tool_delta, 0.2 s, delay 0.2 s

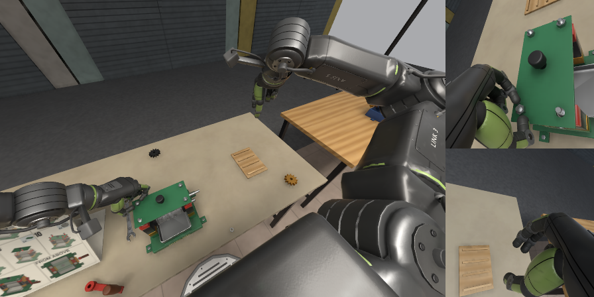R 111 266 423, -1 100 1, 12 -1 99, 38, tips 15 21 124, 23 74 125, 6 73 125, -10 40 66, -21 39 59. L -271 469 193, 0 100 -1, -53 -1 -85, 10, tips 18 -29 107, 18 -63 107, 6 -44 64, -10 -42 57, -22 -41 52. Base. Head -28 47. Camera 1422, 0 73 68, 100 0 0

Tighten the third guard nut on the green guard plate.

R500500500500500500499t500500500i500500500m500501500r500500500l500500500 L502500499500500470505t499502499i499493500m500501510r500502507l501502506 B500500500
